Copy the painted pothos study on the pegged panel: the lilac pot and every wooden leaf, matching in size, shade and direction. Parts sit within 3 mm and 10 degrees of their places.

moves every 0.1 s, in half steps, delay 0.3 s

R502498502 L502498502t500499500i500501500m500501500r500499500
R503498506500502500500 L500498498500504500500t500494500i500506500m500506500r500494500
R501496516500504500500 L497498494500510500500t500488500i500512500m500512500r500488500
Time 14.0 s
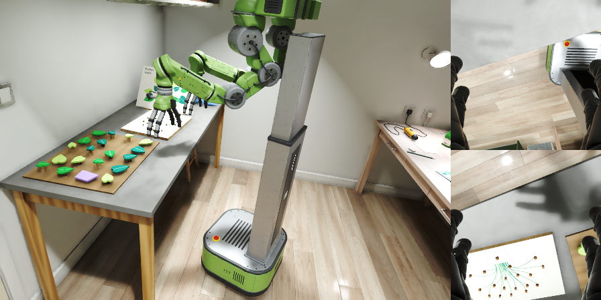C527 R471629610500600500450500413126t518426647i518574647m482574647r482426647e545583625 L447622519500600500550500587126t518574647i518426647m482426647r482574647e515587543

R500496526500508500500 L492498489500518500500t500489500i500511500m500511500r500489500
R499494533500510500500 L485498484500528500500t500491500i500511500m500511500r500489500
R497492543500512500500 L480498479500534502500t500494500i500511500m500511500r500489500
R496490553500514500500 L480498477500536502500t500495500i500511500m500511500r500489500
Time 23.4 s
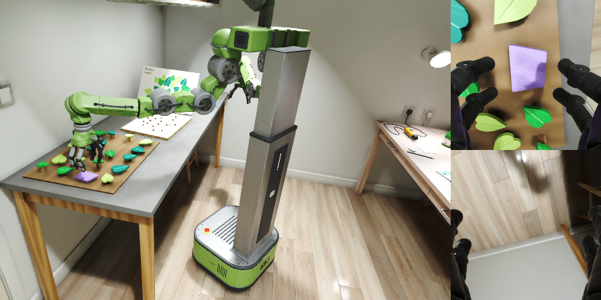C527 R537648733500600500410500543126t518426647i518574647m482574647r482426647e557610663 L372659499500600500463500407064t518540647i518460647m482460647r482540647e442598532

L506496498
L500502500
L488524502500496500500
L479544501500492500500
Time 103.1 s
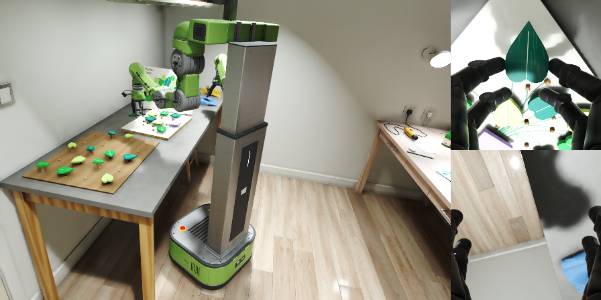C527 R500648733500600500410500544126t518426647i518574647m482574647r482426647e519610663 L386658649500600499454501589042t518530646i518472646m482476646r482524646e435613593

L526498550502538499500
L526498550503538501500
L525498549503538501500
L525498549502538499500
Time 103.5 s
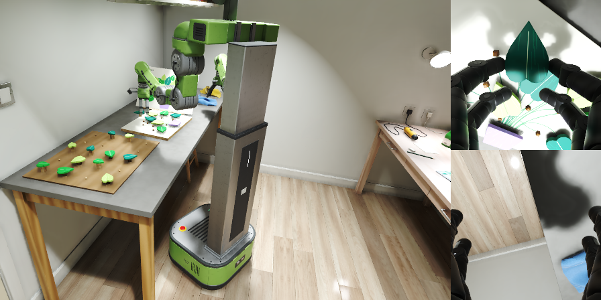C527 R500648734500600500410500544126t518426647i518574647m482574647r482426647e519610663 L391658661500600499481501598042t518530646i518472646m482476646r482524646e435610599

L523498549500538500500
L525498549501538502500
L525498549503538501500
L525498549502538499500
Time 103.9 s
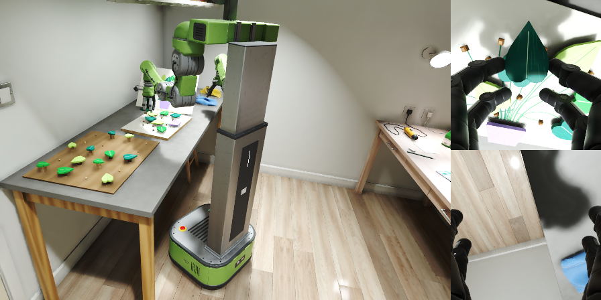C527 R500648734500600500410500544126t518426647i518574647m482574647r482426647e519610663 L396658672500600499509501600042t518530646i518472646m482476646r482524646e435607607

L526500550502538499500
L523504549502536499500
L522510545502534499500
L520518540503530501500
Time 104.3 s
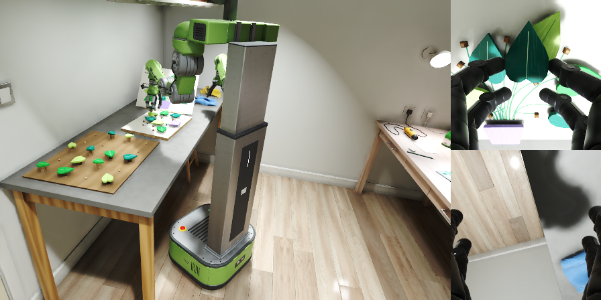C527 R500648734500600500410500544126t518426647i518574647m482574647r482426647e519610663 L401659683500600499537501593042t518530646i518472646m482476646r482524646e436602615

L515524526503522501500
L508524512502512499500
L503516501
hold
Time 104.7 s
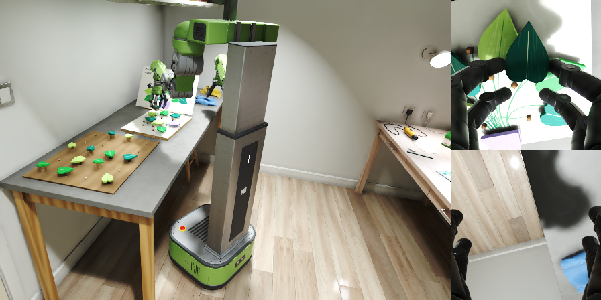C527 R500648734500600500410500544126t518426647i518574647m482574647r482426647e519610663 L405662692500600499556501583042t518530646i518472646m482476646r482524646e437599621

L501498496503500501500
hold
L501498497
L499498498
